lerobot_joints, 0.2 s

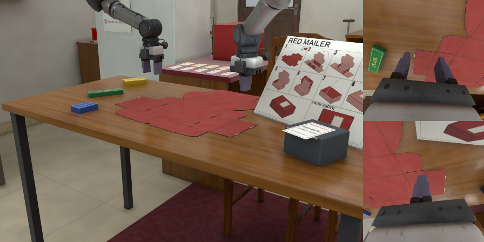R joints 59 44 -108 100 56 -58 54, 399 -233 911, 0 0 -100, 27 -96 0, 0. L joints 33 50 -87 117 37 -72 90, 282 216 912, 0 0 -100, 27 -96 0, 56. Torso joints 573. Base. Camera -449 -1163 1208, 51 80 -32, 84 -54 -1
{"right_j1.pos": 58.7, "right_j2.pos": 44.1, "right_j3.pos": -107.9, "right_j4.pos": 100.2, "right_j5.pos": 55.8, "right_j6.pos": -58.1, "right_j7.pos": 54.5, "right_grip.pos": 0, "left_j1.pos": 32.6, "left_j2.pos": 50.3, "left_j3.pos": -87.1, "left_j4.pos": 116.8, "left_j5.pos": 36.8, "left_j6.pos": -71.9, "left_j7.pos": 90.2, "left_grip.pos": 60, "t1.pos": 572.6, "forward.pos": 0.0, "left.pos": 0.0, "turn_left.pos": 0.0}

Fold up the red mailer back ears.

{"right_j1.pos": 55.9, "right_j2.pos": 42.5, "right_j3.pos": -108.0, "right_j4.pos": 95.5, "right_j5.pos": 54.9, "right_j6.pos": -55.2, "right_j7.pos": 53.2, "right_grip.pos": 1, "left_j1.pos": 31.0, "left_j2.pos": 47.8, "left_j3.pos": -87.4, "left_j4.pos": 111.5, "left_j5.pos": 35.5, "left_j6.pos": -69.1, "left_j7.pos": 89.2, "left_grip.pos": 60, "t1.pos": 572.5, "forward.pos": 0.1, "left.pos": -0.2, "turn_left.pos": 0.0}
